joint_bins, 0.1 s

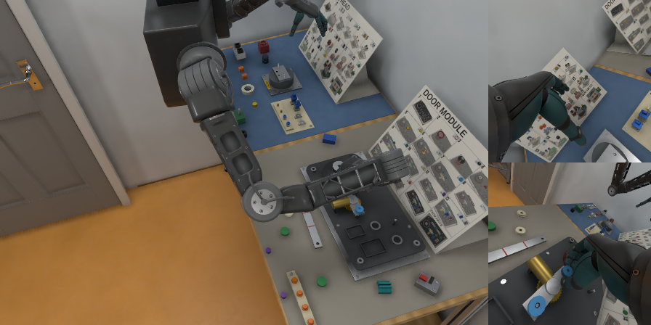R joints 21 50 -22 89 89 -103 -101, 427 -349 90, 0 0 -100, -50 87 0, 27, tips 15 26 124, 24 68 125, 6 68 125, -10 40 66. L joints 6 42 -2 142 41 -96 25, 417 252 254, 0 0 -100, -98 20 0, 96, tips 15 12 123, 21 -106 124, 4 -106 125, -13 -107 122. Torso joints 465. Base. Camera 109 -1035 1097, 1 64 -77, 99 -10 -8

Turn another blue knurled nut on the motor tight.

146 129 103 123 128 119 100 48 128 128 128 128 128 128 128 128 128 128 128 128 128 128 128 128 129 127 128 255 128 128 128 128 128 128 128 128 128 128 128 128 127 128 128 128
